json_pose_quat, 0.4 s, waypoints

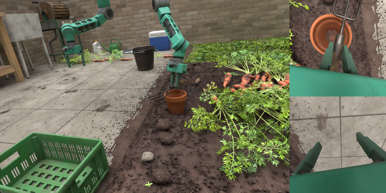R 286 -337 352, 2 1 -100, 25 -97 0, 104. L 395 407 221, 28 -15 -95, -48 -88 0, 23. Base. Camera 1446 638 626, -86 -34 -38, -32 94 -12
{"right": {"position": [0.286, -0.337, 0.352], "rotation": [0.001, -0.992, -0.124, -0.012], "gripper": 0.104}, "left": {"position": [0.395, 0.407, 0.221], "rotation": [0.040, 0.956, -0.244, 0.157], "gripper": 0.023}, "base": [0.000, 0.000, 0.000]}

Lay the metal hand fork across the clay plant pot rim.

{"right": {"position": [0.287, -0.337, 0.352]}, "left": {"position": [0.394, 0.409, 0.219], "gripper": 0.000}}
